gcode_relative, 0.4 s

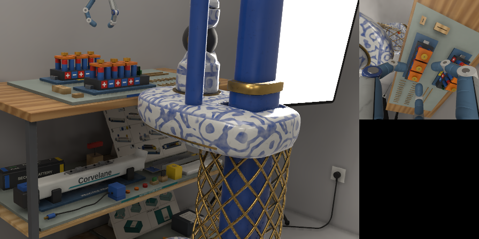R 358 146 1101, 1 0 -100, 99 -16 1, 55, tips 0 -35 137, 31 18 139, -31 18 139. Base. Camera -907 1133 1186, 65 -72 -24, -73 -68 5

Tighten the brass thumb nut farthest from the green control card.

G91 G1 X-4.2 Y-0.2 Z12.6 A0.0 B0.0 C0.0 S88.3
M100 (thumb) 0.0 -13.2 5.8
M100 (index) 9.5 5.0 2.5
M100 (middle) -8.5 5.1 2.4
